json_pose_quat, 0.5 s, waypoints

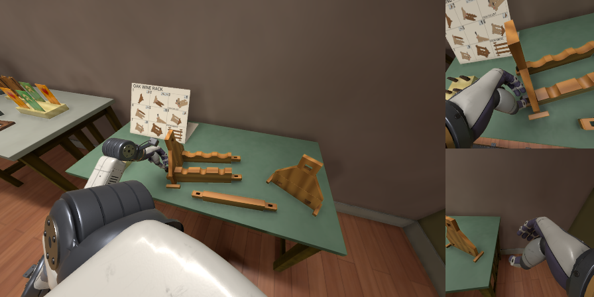R 529 -321 1068, 21 58 -79, 97 1 26, 53, tips 15 12 124, 21 80 126, 4 81 125, -13 81 122, -27 83 109. L 278 536 896, 17 -29 -94, -70 -71 10, 13, tips 15 -33 124, 24 -61 126, 6 -61 125, -10 -41 66, -22 -39 59. Base. Head 40 44. Camera 113 53 1421, 55 46 -69, 64 -77 0
{"right": {"position": [0.529, -0.321, 1.068], "rotation": [0.124, -0.639, -0.698, -0.298], "gripper": 0.053, "thumb": [0.015, 0.012, 0.124], "index": [0.021, 0.080, 0.126], "middle": [0.004, 0.081, 0.125], "ring": [-0.013, 0.081, 0.122], "little": [-0.027, 0.083, 0.109]}, "left": {"position": [0.278, 0.536, 0.896], "rotation": [0.107, 0.915, -0.365, 0.133], "gripper": 0.013, "thumb": [0.015, -0.033, 0.124], "index": [0.024, -0.061, 0.126], "middle": [0.006, -0.061, 0.125], "ring": [-0.010, -0.041, 0.066], "little": [-0.022, -0.039, 0.059]}, "base": [0.000, 0.000, 0.000], "head": [0.699, 0.768]}

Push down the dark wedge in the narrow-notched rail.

{"right": {"gripper": 0.054, "index": [0.021, 0.081, 0.126], "ring": [-0.013, 0.082, 0.122], "little": [-0.027, 0.082, 0.109]}, "left": {"position": [0.278, 0.535, 0.894], "rotation": [0.102, 0.920, -0.362, 0.110], "gripper": 0.000, "thumb": [0.015, -0.040, 0.124], "index": [0.024, -0.050, 0.126], "middle": [0.006, -0.051, 0.126], "little": [-0.021, -0.039, 0.059]}}
